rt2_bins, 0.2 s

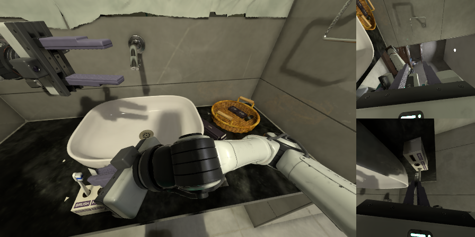R 295 175 898, 21 81 -54, -94 32 12, 9. L 394 104 1124, -26 -96 4, -1 4 100, 50. Base. Head -4 40. Camera 155 -6 1186, 76 -5 -64, -7 -100 0

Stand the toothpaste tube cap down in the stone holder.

0 128 141 111 130 108 135 241 128 128 128 128 128 128 155 128 128 128 128 128
